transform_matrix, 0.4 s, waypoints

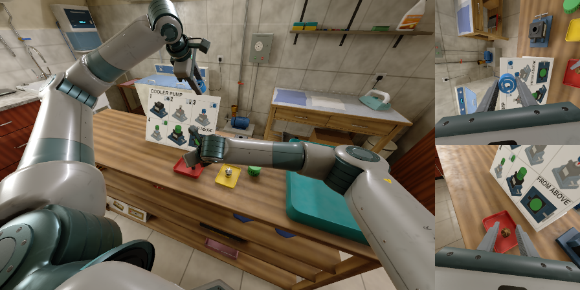R 478 370 925, 31 63 -72, 90 -45 0, 46. L 633 416 1188, 62 12 -78, -72 -31 -62, 45. Camera 130 46 1382, 67 38 -63, 49 -87 0
right matrix: 0.319 0.895 0.311 0.478 0.640 -0.446 0.626 0.370 0.699 0.000 -0.715 0.925; gripper: 0.046
left matrix: 0.312 -0.720 0.620 0.633 -0.944 -0.308 0.117 0.416 0.107 -0.622 -0.776 1.188; gripper: 0.045

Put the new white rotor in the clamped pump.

right matrix: 0.521 0.691 0.501 0.507 0.500 -0.723 0.477 0.213 0.692 0.002 -0.722 0.944
left matrix: 0.312 -0.720 0.620 0.633 -0.944 -0.308 0.117 0.415 0.107 -0.622 -0.776 1.189; gripper: 0.030
